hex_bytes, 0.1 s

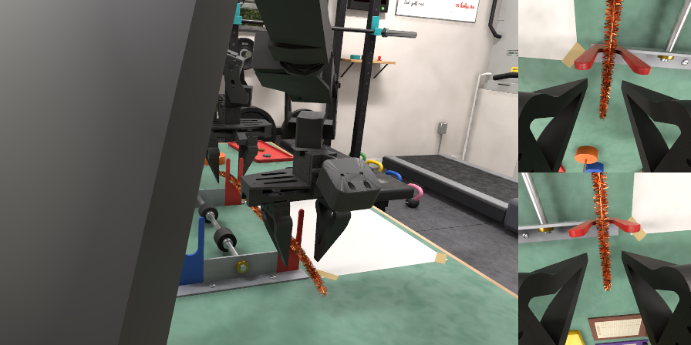R 68 244 472, 4 100 1, 94 -4 33, 40. L -43 246 783, -1 100 6, -93 1 -36, 40. Camera 291, 2 29 96, 100 -6 0

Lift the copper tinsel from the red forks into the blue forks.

80280180880080080064D7FF7FF806800800800649
